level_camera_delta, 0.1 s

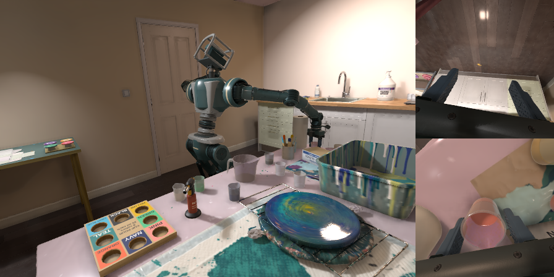R 711 498 1423, 0 100 0, 30 0 -95, 64. L 172 150 1951, 46 86 20, -40 0 92, 87. Base. Camera 539, -2 26 96, 100 7 0

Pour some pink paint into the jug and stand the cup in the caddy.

R500507500500500500500 L500500500 B500500500
